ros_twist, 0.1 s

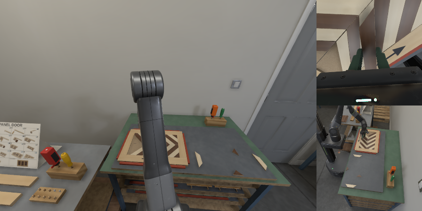R 464 80 879, -3 2 -100, -61 -79 0, 30. Base. Camera -78 7 1517, 88 6 -47, 7 -100 0

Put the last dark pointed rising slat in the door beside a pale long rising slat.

twist: {linear: {x: 0.032, y: 0.287, z: -0.023}, angular: {x: 0.03, y: 0.09, z: -0.27}}
gripper: {position: 0.000}
cmd_vel: {linear: {x: 0.000, y: 0.000}, angular: {z: 0.00}}
